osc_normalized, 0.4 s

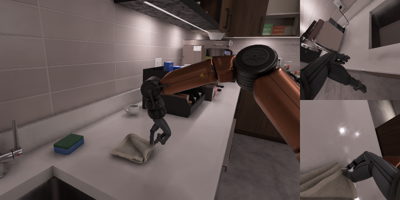R 225 -621 32, 42 -11 -90, -87 23 -43, 0, tips 13 29 103, 15 39 104, 5 37 59, -8 34 53. L 537 51 121, 0 0 -100, -100 0 0, 81, tips 13 10 103, 18 -89 104, 3 -89 105, -11 -90 102. Camera 417 -61 372, -28 -92 -28, -96 28 3

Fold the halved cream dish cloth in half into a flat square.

[0.006, -0.007, 0.003, 0.000, 0.000, 0.000, 1.00, -0.001, 0.006, 0.002, -0.001, -0.002, -0.007, 0.000, 0.001, -0.020, 0.000, 0.000, -0.016, 0.000, 0.000, 0.000, 0.000, 0.000, 0.000, -1.00, 0.000, 0.000, 0.000, 0.000, 0.000, 0.000, 0.000, 0.000, 0.000, 0.000, 0.000, 0.000]
